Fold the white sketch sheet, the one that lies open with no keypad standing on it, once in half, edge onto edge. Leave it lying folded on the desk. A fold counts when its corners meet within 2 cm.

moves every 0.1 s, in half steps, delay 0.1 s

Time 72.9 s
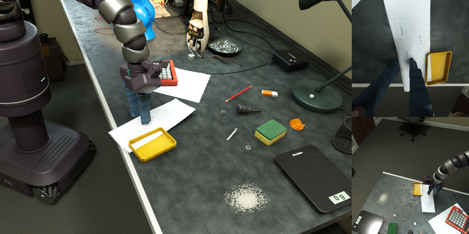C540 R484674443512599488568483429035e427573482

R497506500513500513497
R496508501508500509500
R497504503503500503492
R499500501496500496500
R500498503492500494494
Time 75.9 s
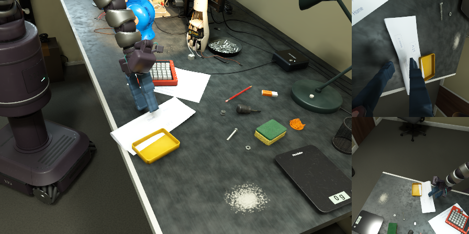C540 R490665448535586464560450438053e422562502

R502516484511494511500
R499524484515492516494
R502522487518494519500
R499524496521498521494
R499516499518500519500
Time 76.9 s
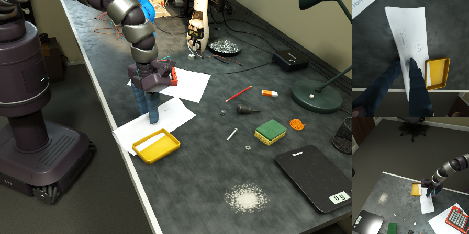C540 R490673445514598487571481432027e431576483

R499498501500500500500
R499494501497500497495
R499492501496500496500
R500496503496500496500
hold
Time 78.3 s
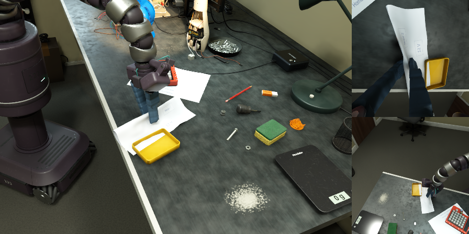C540 R490673445515598486571479433019e431575484

R499498501504500504500
R499500501506500506512
R500500503507500507500
R501498501507500507507
R501498501508500509500
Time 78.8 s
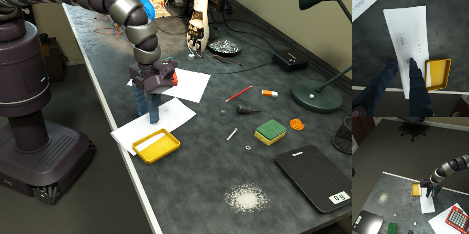C540 R491673445510599491572487432047e433582480

R499502501508500509497
R496500501506500506500e523564489
R493500501503500506500e518564499
Re513550502
hold
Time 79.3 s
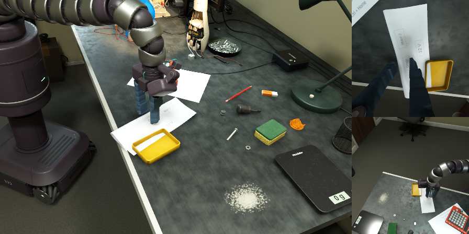C540 R491673445504600496573494431044e437593478

hold
R494498506500500500492
hold
R497492503
hold
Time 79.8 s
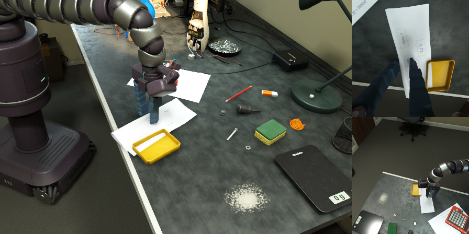C540 R490674445504600496572494431036e437592478

R499496501500500500492
hold
R499496501500500500493
R500494500497500497500
R500494500494500494494
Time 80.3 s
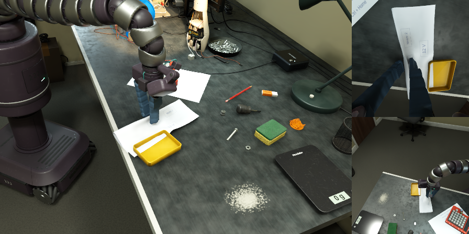C540 R490674445504600496572494431022e437593478

R499492501494500494500
R499492501494500494500
hold
hold
R499496501500500497500
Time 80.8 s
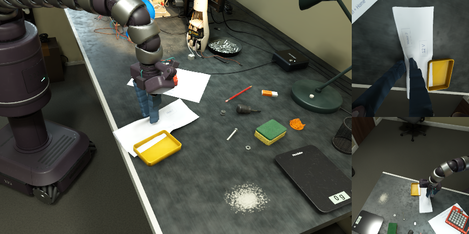C540 R490673445508599492572488432016e435583481

R499496501
hold
R499500501500500500496
R499498501497500497500
R499496501494500494487
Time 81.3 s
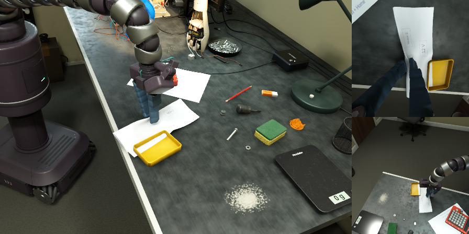C540 R491673445510599491572487432012e434582481

R501494501490500490500
R501492501486500486500
R499492501485500484500
R499492501485500484500
R499494501489500489500
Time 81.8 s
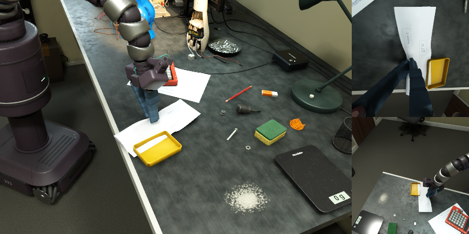C540 R490673445522595479569470435001e428570488

hold
hold
hold
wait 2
R499498501
hold
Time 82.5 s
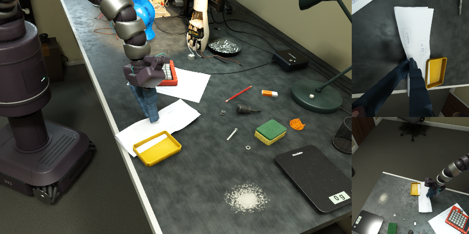C540 R490672445524595478569467435001e427569489

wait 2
R499496501
R499494501496500496500
R499490501490500490500
R500484500482500484500
R500480500476500481500
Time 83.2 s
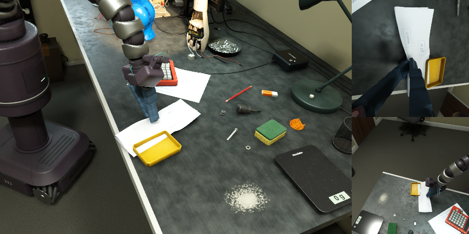C540 R491672445527593474568463436001e426568491

R504476501475500477500
R501480501475500477500
R497482500480500483500
R497490500487500490500
R500492500
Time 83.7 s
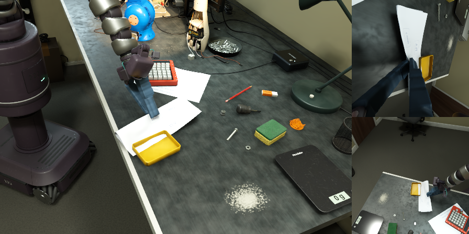C540 R491668444543579456559439447001e422565506

R497496500499500499500
hold
hold
hold
hold
R497496503499500499500
